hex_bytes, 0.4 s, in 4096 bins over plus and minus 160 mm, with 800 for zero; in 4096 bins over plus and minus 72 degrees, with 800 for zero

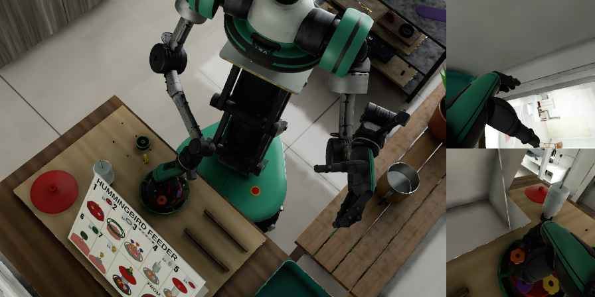R -33 1545 581, -2 88 -47, -100 3 9, 22, tips 15 22 124, 15 75 127, 6 43 74, -10 40 66, -22 39 59. L 313 955 376, -87 -10 -48, -43 -31 85, 96, tips 15 12 123, 21 -106 124, 4 -106 125, -13 -107 122, -28 -104 102. Base. Camera 1628, 9 89 44, 100 -10 0

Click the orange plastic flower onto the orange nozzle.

7BF8278707C97FE803C698008008008047EF7F3800800800800800800800800800800800800800800800000800800800800800800800800800800800800800800800800800800
